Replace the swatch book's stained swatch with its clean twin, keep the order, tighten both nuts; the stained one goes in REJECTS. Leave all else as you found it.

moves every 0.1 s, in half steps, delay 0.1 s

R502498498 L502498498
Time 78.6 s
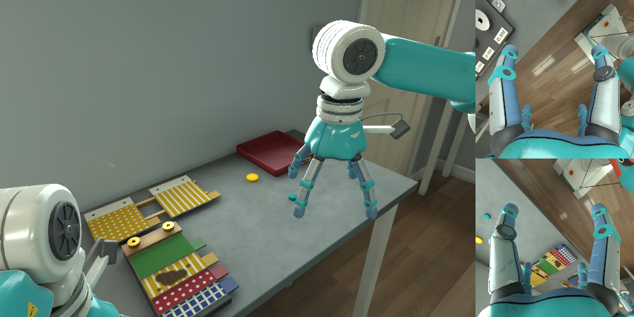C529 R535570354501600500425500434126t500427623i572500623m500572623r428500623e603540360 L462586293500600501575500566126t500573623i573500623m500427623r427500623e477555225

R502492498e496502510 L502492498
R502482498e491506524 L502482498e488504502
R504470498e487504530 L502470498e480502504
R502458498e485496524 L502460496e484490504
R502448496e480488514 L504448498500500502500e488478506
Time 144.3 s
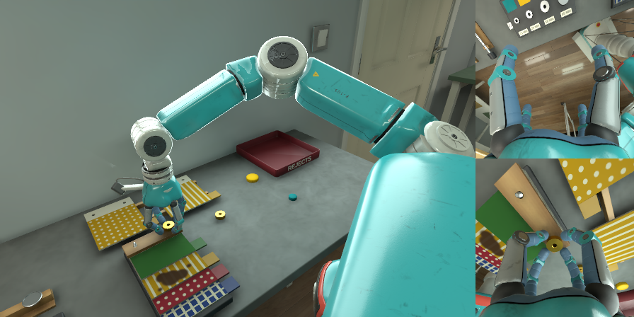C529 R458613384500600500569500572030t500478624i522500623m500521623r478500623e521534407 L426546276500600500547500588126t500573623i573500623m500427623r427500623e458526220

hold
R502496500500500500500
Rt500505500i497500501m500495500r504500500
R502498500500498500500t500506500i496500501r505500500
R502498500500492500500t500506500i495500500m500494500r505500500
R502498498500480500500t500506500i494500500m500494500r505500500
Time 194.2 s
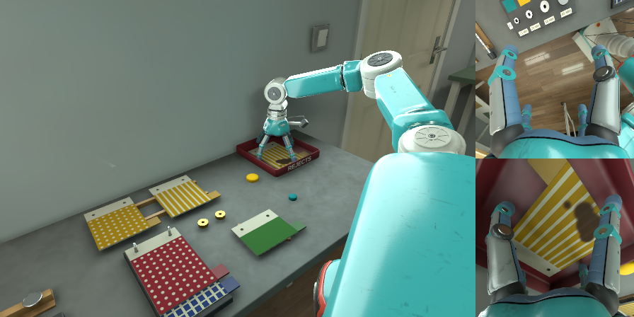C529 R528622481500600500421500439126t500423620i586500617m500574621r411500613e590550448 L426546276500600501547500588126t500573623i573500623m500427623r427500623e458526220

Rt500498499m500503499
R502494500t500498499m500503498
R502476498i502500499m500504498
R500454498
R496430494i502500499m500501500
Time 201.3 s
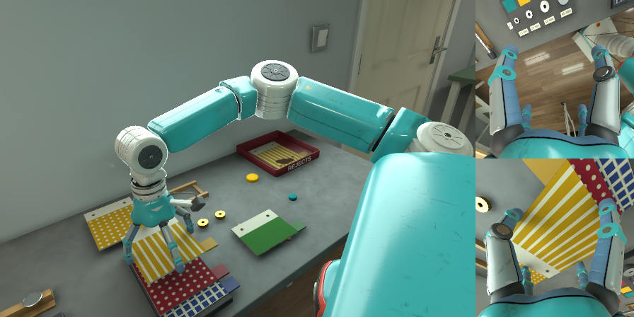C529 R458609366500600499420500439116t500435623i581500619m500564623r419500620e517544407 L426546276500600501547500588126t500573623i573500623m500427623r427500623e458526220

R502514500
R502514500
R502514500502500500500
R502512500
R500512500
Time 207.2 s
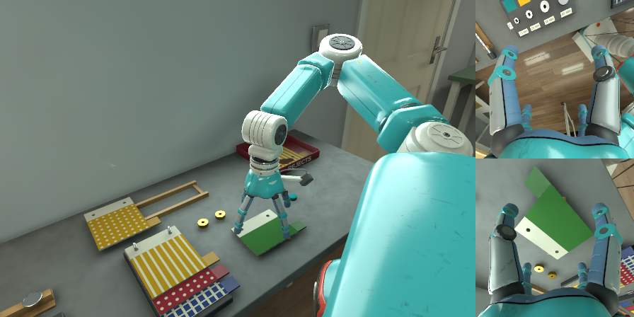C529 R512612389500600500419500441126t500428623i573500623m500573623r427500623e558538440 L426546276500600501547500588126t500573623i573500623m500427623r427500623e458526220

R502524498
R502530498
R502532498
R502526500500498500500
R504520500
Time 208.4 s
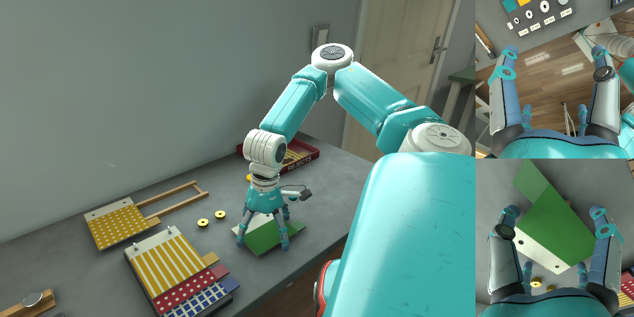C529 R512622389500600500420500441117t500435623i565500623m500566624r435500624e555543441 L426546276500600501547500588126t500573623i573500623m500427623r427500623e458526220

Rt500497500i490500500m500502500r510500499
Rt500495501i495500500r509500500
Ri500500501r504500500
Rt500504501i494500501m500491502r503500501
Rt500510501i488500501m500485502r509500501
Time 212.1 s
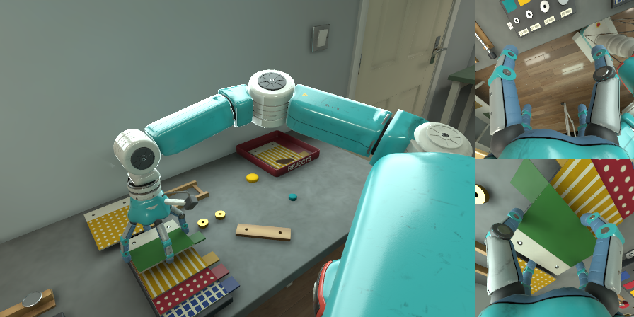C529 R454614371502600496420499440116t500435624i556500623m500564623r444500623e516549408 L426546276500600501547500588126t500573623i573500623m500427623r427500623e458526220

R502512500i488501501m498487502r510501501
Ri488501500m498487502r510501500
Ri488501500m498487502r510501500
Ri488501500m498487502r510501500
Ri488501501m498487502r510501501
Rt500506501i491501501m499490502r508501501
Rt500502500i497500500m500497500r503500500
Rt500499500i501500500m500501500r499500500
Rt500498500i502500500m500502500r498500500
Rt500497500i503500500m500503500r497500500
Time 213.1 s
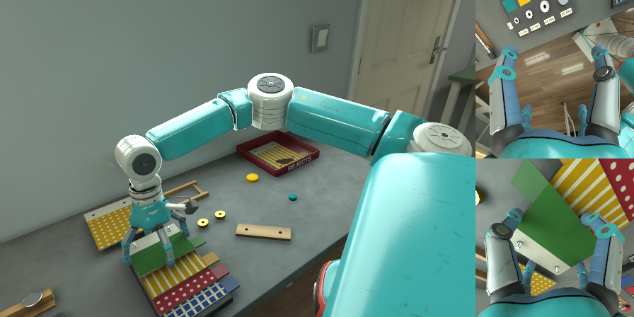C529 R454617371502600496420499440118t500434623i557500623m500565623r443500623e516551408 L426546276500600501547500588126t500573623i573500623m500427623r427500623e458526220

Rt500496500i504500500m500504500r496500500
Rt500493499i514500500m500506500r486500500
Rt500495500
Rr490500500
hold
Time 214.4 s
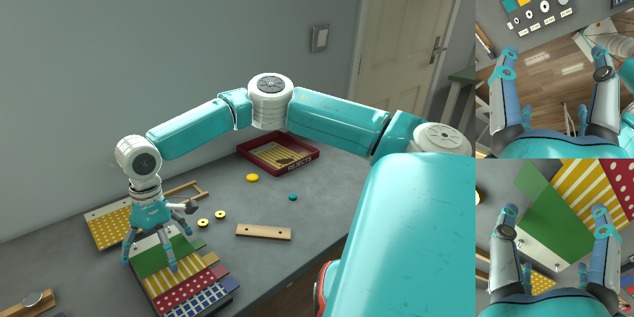C529 R454616371502600496420499440126t500427623i572500623m500573623r427500623e516551408 L426546276500600501547500588126t500573623i573500623m500427623r427500623e458526220

R524444505t500511500i489500500m500488500
R546444513502502502500t500509499i489500499m500490499r510500499e533456533
R571462522t500506500i489500500m500490500r510500500e549456551
R591484528t500505500i488500500m500489500r511500500e559468563
R599496530t500505500i488500500m500488500r511500500
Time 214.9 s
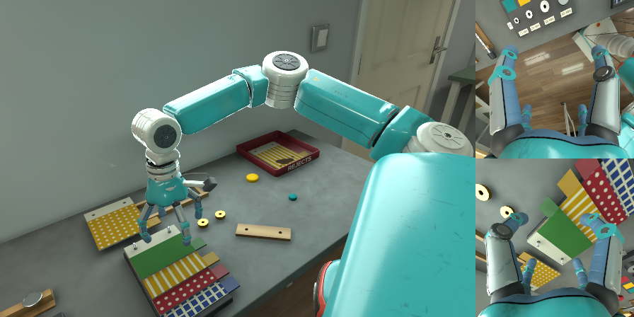C529 R466605375501600497420499440098t500443623i554500623m500554623r445500623e523542416 L426546276500600501547500588126t500573623i573500623m500427623r427500623e458526220

R597498530502500500500t500507500i488500500m500489500r511500500
R597498528t500508500i490500500m500489500r511500500
R599498528t500508500i495500500m500495500r505500500
R599498530502502500500t500508500i496500500m500496500r505500500
R597502530t500508500i498500500m500498500e577488538
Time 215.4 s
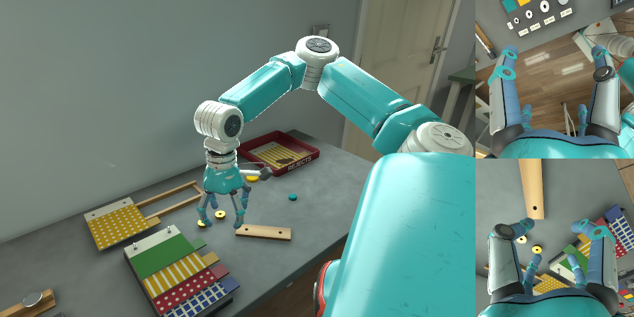C529 R496605384500600498419499441073t500455623i540500623m500541623r458500624e547537434 L426546276500600501547500588126t500573623i573500623m500427623r427500623e458526220

R591514526502500500500t500503500i491500499m500491499r509500499
R579528522t500516497i474500492m500473492r528500492
R546538513502500498500t500505499i495500499m500495499r506500499
R514540504t500501500i508500501m500507501r493500501
R500526500t500494501
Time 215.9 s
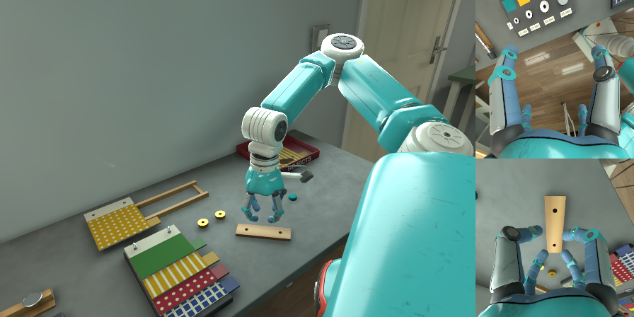C529 R512613389500600500419500441051t500465622i529500621m500529621r471500622e558539441 L427546276500600501547500588126t500573623i573500623m500427623r427500623e458526220

Rt500496501
hold
R502496498
R500498498
R500510498500502502500
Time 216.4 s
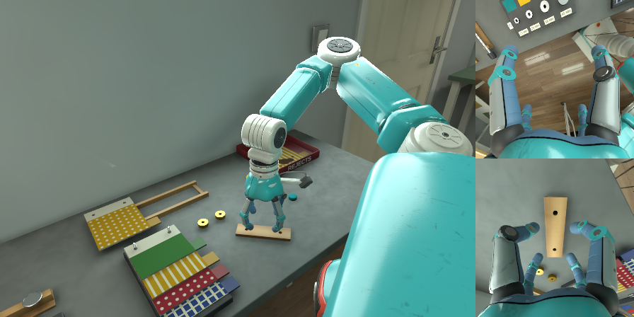C529 R512614389500600500419500441064t500461623i539500623m500538623r461500623e558540441 L426546276500600501547500588126t500573623i573500623m500427623r427500623e458526220

R500524500
R502532500
R502532500
R502524498
R500514498500502500500
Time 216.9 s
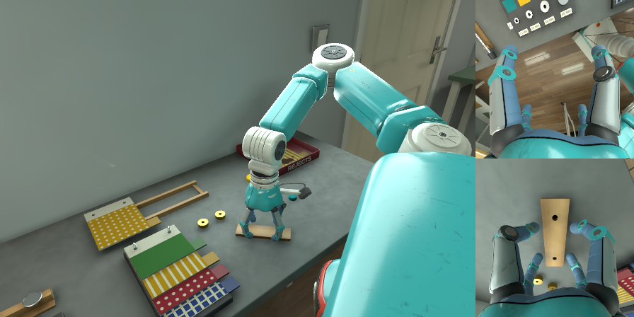C529 R511622389500600500419499442064t500461623i539500623m500538623r461500623e556543441 L426546276500600501547500588126t500573623i573500623m500427623r427500623e458526220

hold
R502500500
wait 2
Rt500505500i495500500m500495500r505500500
hold
Rt500505500
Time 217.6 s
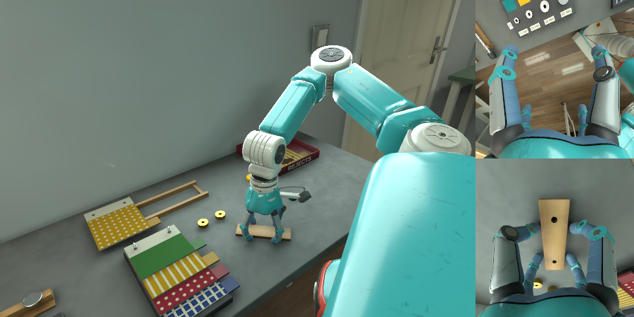C529 R511623389500600500418500443058t500464623i536500623m500535623r464500623e555544441 L427546276500600501547500588126t500573623i573500623m500427623r427500623e458526220

Rt500505500i495500500m500495500r505500500
Rt500505500i495500500m500495500r505500500
Rt500505500m500498500r505500500
Rt500503499i498500499m500497499r503500499
Rt500506498i493500498m500492498r509500498
Rt500509497i488500496m500487496r513500496
hold
R502490500500498500500i489500497
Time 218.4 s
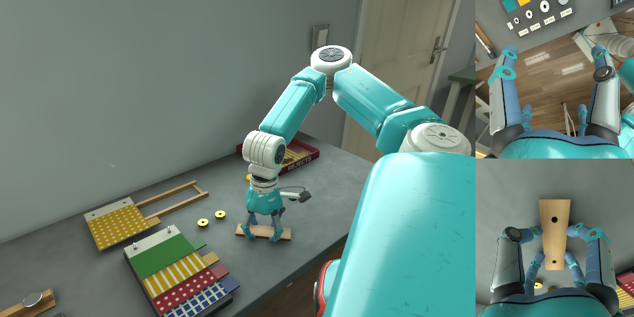C529 R511623389500600500418500443050t500468623i532500622m500531623r468500623e555544441 L426546276500600501547500588126t500573623i573500623m500427623r427500623e458526220

R502474500500496500500r511500497
R498452498500490500500e510472494
R496428498500480500500e516460492
R478424495500472500500
R450438489500468500500
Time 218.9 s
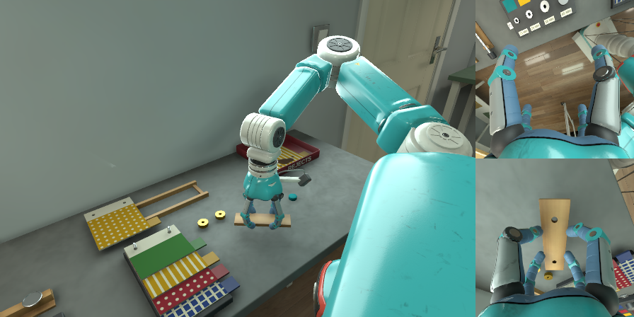C529 R510611389500600500425500434050t500468623i531500622m500531623r468500623e557539440 L426546276500600501547500588126t500573623i573500623m500427623r427500623e458526220

R424462486500468500500
R410480482500470500500
R406490480500472502500
R406496480502474502500
R406498482502474500500e431512454
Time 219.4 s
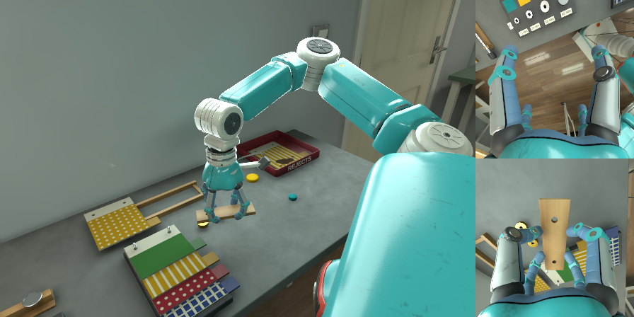C529 R487604385500600500447500415050t500468623i531500622m500531623r468500623e543538433 L426546276499600501547500588126t500573623i573500623m500427623r427500623e458526220

R406498482500474500500e435512449
R406496482500476502500
R406496482500476502500
R406498482500474502500
R410504482500472502500
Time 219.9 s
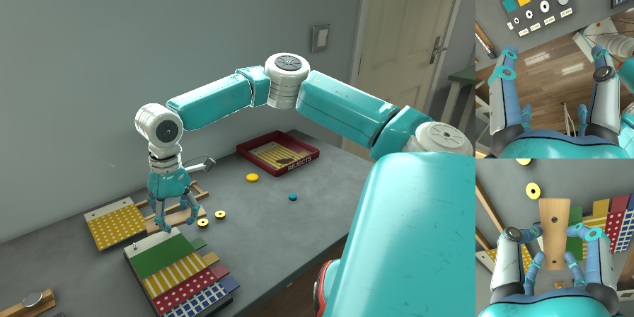C529 R458604379501600500472500404050t500468623i531500622m500531623r468500623e521545415 L426546276499600501547500588126t500573623i573500623m500427623r427500623e458526220

R434510488502474502500
R470520495502482502500
R494518500500492502500
R502508502
R502498500500500502500
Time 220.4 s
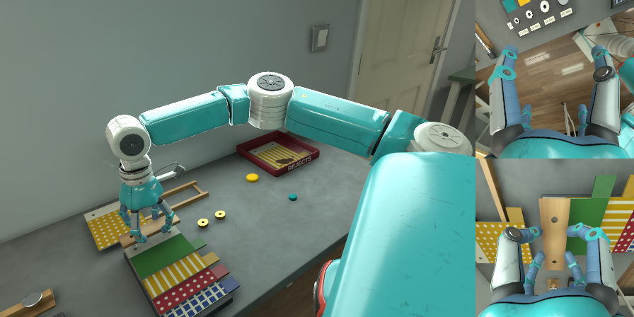C529 R449609378500600500486500401050t500468623i531500622m500531623r468500623e515550407 L426546276500600501547500588126t500573623i573500623m500427623r427500623e458526220

hold
hold
R502500500
R502504500
R502508500500498500500
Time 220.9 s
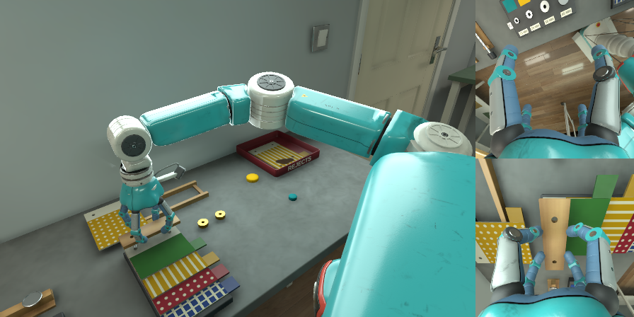C529 R449609378500600500486500401050t500468623i531500622m500531623r468500623e515550408 L426546276500600501547500588126t500573623i573500623m500427623r427500623e458526220

R502508500
R502508500
R502508500
R502510498
R502508498
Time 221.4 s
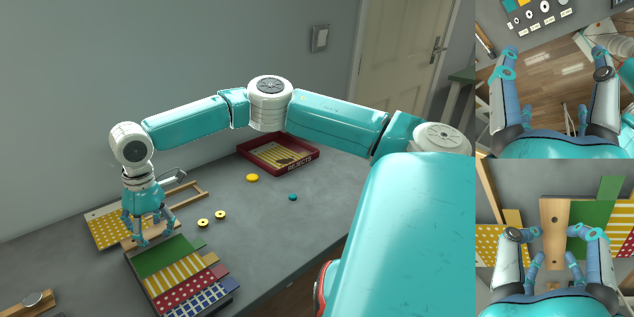C529 R449612378500600500486500401050t500468623i531500622m500531623r468500623e515552408 L426546276500600501547500588126t500573623i573500623m500427623r427500623e458526220

R502508500e496498496
R502508500
R502506498
R502504500
hold
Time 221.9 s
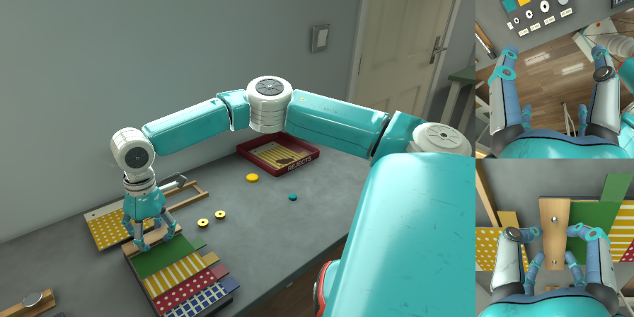C529 R449615378500600500486500401050t500468623i531500622m500531623r468500623e515552408 L426546276500600501547500588126t500573623i573500623m500427623r427500623e458526220

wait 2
Rt500504499i494501499m500494499r506501499
Rt500501500i499500500m500499500r501500500
Rt500499500i501500500m500501500r499500500
Rt500497500i502500500m500502500r497500500
Rt500496500i503500500m500503500r496500500
Ri503500500m500503500
hold
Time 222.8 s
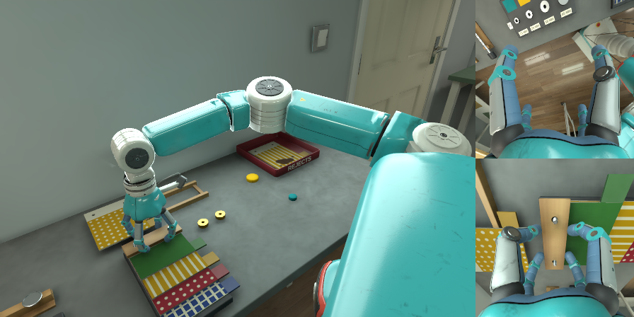C529 R449615378500600500486500401057t500464623i535500623m500534623r464500623e515553408 L426546276500600501547500588126t500573623i573500623m500427623r427500623e458526220

Ri502500500m500502500
Rt500499500m500502500
hold
Ri501500500
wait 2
R502474498500498500500t500507500i493500500m500492500r507500500
R506454502500494500500t500505499i494500499m500493499r507500499
R530452521500488500500t500519494i473500491m500472490r528500490
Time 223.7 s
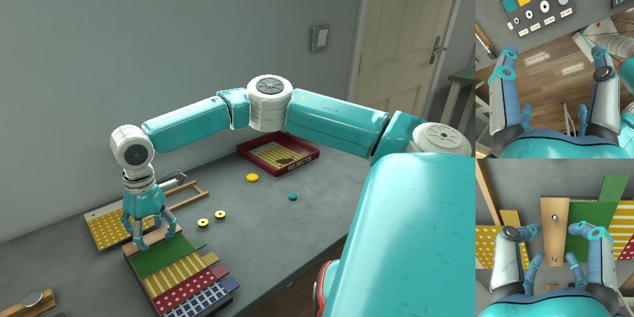C529 R450611378500600500488500401052t500467623i533500623m500533623r467500623e516550408 L426546276500600501547500588126t500573623i573500623m500427623r427500623e458526220

R559462541500482500500t500504500i496500500m500495500r505500500
R577476556500480500500t500502502i499500502m500500502r501500502
R585492560500482498500t500504500i495500500m500495500r505500500e570482576
R581512558500482498500t500521490i472500485m500472484r528500484
R571526550500480500500t500499501i502500501m500503501r497500501
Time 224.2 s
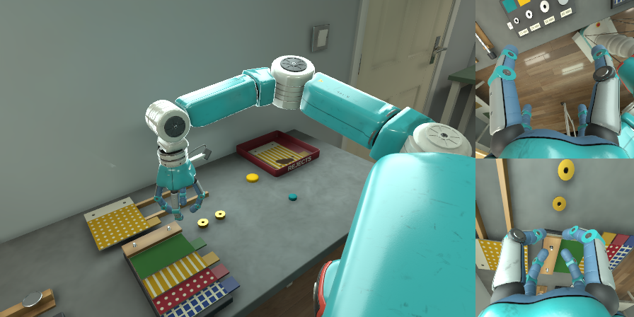C529 R469607392500600500506500400021t500481620i516500619m500515619r485500619e532545427 L426546276500600501547500588126t500573623i573500623m500427623r427500623e458526220

R545538531500484500500
R514542510500490500500
R502528498
hold
hold
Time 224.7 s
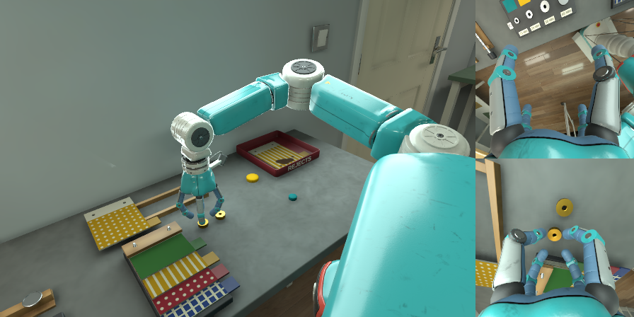C529 R475615396500600500514500401039t500473623i526500623m500526623r474500623e537550432 L426546276500600501547500588126t500573623i573500623m500427623r427500623e458526220

hold
hold
hold
R500512502
R500528502
R500532500500500498500
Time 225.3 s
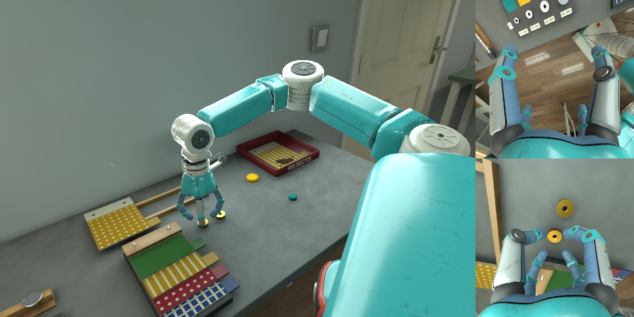C529 R475618397500600500514500401040t500473624i526500623m500526623r474500623e537550432 L427546276499600501547500588126t500573623i573500623m500427623r427500623e458526220

R500524500
R502512500e498498498
Re500492498
hold
hold
